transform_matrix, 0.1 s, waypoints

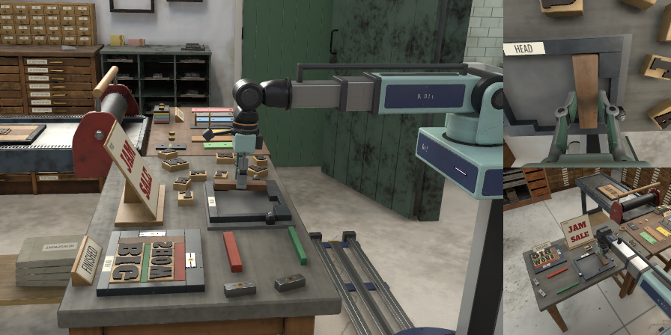R 694 18 907, 5 0 -100, -1 -100 0, 33. Camera 861 1327 1395, -14 -94 -32, -99 14 3
matrix: 0.998 -0.013 0.054 0.694 -0.013 -1.000 -0.003 0.018 0.054 0.002 -0.999 0.907; gripper: 0.033

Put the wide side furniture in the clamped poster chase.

matrix: 1.000 -0.013 0.002 0.696 -0.013 -1.000 0.001 0.013 0.002 -0.001 -1.000 0.893; gripper: 0.022
